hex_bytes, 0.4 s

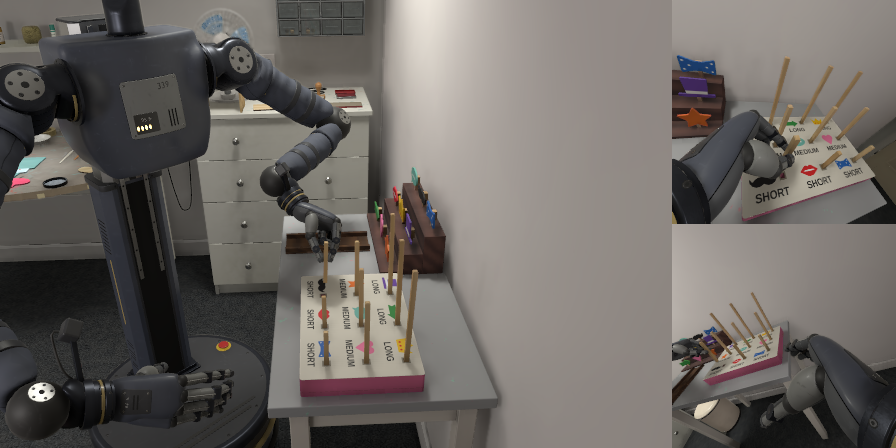R -231 594 642, 30 46 84, 95 -8 -29, 96, tips 15 -12 123, 21 106 124, 4 106 125, -13 107 122, -28 104 102. L -28 589 988, 5 63 -78, -100 -1 -8, 0, tips 16 -37 124, 16 -56 126, 6 -45 62, -10 -43 56, -22 -42 51. Base. Camera 719, 0 46 89, 100 1 0

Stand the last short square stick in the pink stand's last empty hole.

8008008008008008000008008008008008008008008008008008008008008008007A485A8D07F88B27F8FFF800800800800800800800800800800800800800800800800800800
